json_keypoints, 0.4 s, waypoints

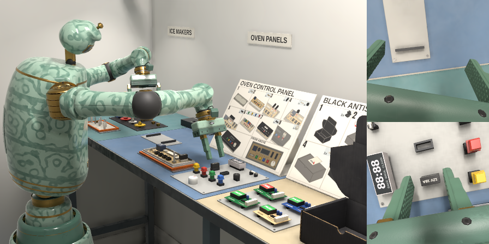R 598 -303 59, 16 -37 -91, -92 -38 -1, 41. L 405 191 152, 3 -41 -91, -100 -7 0, 110. Base. Camera 228 -1875 556, 16 96 -23, 99 -16 0
{"right": {"points": [578.5, -258.3, 169.0, 625.8, -291.4, 59.5, 569.7, -314.5, 59.1]}, "left": {"points": [401.1, 241.2, 261.2, 340.2, 186.9, 151.8, 469.6, 196.1, 152.2]}, "base": [0.0, 0.0, 0.000]}

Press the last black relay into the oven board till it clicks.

{"right": {"points": [577.9, -259.3, 142.2, 625.2, -292.4, 32.7, 569.1, -315.5, 32.2]}, "left": {"points": [401.0, 241.0, 261.2, 340.2, 186.8, 151.8, 469.6, 196.0, 152.2]}, "base": [0.0, -0.2, 0.000]}
